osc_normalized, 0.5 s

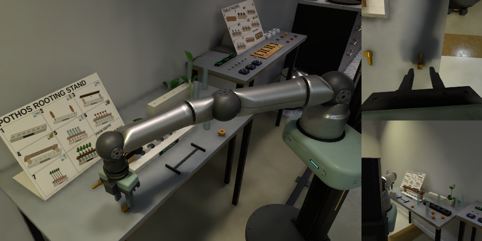R 763 43 837, -4 -4 -100, -68 73 0, 38. Camera 762 638 1523, -24 -79 -57, -96 29 0

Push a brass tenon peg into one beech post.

[0.046, 0.000, -0.035, 0.052, -0.065, -0.245, 0.31]
